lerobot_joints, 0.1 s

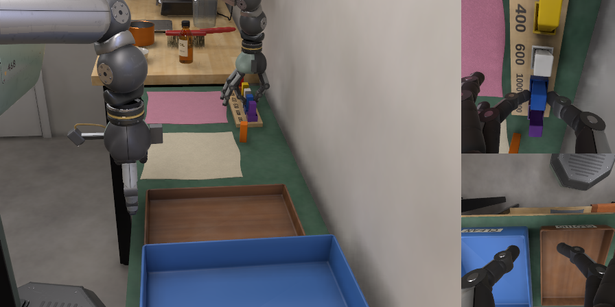R joints 136 55 -129 121 -78 21 45, 451 -310 160, 0 0 -100, -26 97 0, 52, tips 0 -35 145, 23 103 129, 0 34 147, -23 103 129. L joints 110 38 -129 69 -69 23 -48, 633 386 63, 1 0 -100, 98 21 1, 19, tips 0 20 145, 23 -79 144, 0 -17 147, -23 -77 145. Torso joints 712. Base. Camera 667 -1041 664, -5 87 -49, 100 8 3
{"right_j1.pos": 135.6, "right_j2.pos": 54.6, "right_j3.pos": -128.9, "right_j4.pos": 120.6, "right_j5.pos": -77.7, "right_j6.pos": 21.0, "right_j7.pos": 44.8, "right_grip.pos": 41, "right_thumb_x.pos": 0.0, "right_thumb_y.pos": -35.5, "right_thumb_z.pos": 145.3, "right_index_x.pos": 23.0, "right_index_y.pos": 102.8, "right_index_z.pos": 129.0, "right_middle_x.pos": 0.0, "right_middle_y.pos": 33.9, "right_middle_z.pos": 146.6, "right_ring_x.pos": -23.0, "right_ring_y.pos": 102.8, "right_ring_z.pos": 129.0, "left_j1.pos": 109.5, "left_j2.pos": 38.1, "left_j3.pos": -129.4, "left_j4.pos": 68.9, "left_j5.pos": -69.3, "left_j6.pos": 23.4, "left_j7.pos": -47.8, "left_grip.pos": 15, "left_thumb_x.pos": 0.0, "left_thumb_y.pos": 19.8, "left_thumb_z.pos": 145.0, "left_index_x.pos": 23.0, "left_index_y.pos": -79.0, "left_index_z.pos": 144.3, "left_middle_x.pos": 0.0, "left_middle_y.pos": -17.2, "left_middle_z.pos": 146.9, "left_ring_x.pos": -23.0, "left_ring_y.pos": -77.4, "left_ring_z.pos": 145.0, "t1.pos": 712.5, "forward.pos": 0.0, "left.pos": 0.0, "turn_left.pos": 0.0}

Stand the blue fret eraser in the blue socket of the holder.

{"right_j1.pos": 135.6, "right_j2.pos": 54.6, "right_j3.pos": -128.9, "right_j4.pos": 120.6, "right_j5.pos": -77.7, "right_j6.pos": 21.0, "right_j7.pos": 44.8, "right_grip.pos": 41, "right_thumb_x.pos": 0.0, "right_thumb_y.pos": -34.7, "right_thumb_z.pos": 145.0, "right_index_x.pos": 23.0, "right_index_y.pos": 103.0, "right_index_z.pos": 129.3, "right_middle_x.pos": 0.0, "right_middle_y.pos": 33.6, "right_middle_z.pos": 146.7, "right_ring_x.pos": -23.0, "right_ring_y.pos": 103.0, "right_ring_z.pos": 129.3, "left_j1.pos": 109.5, "left_j2.pos": 38.1, "left_j3.pos": -129.4, "left_j4.pos": 69.0, "left_j5.pos": -69.3, "left_j6.pos": 23.4, "left_j7.pos": -47.8, "left_grip.pos": 30, "left_thumb_x.pos": 0.0, "left_thumb_y.pos": 30.5, "left_thumb_z.pos": 145.0, "left_index_x.pos": 23.0, "left_index_y.pos": -91.6, "left_index_z.pos": 137.2, "left_middle_x.pos": 0.0, "left_middle_y.pos": -27.4, "left_middle_z.pos": 146.9, "left_ring_x.pos": -23.0, "left_ring_y.pos": -92.0, "left_ring_z.pos": 137.5, "t1.pos": 712.5, "forward.pos": -0.1, "left.pos": 0.1, "turn_left.pos": 0.0}
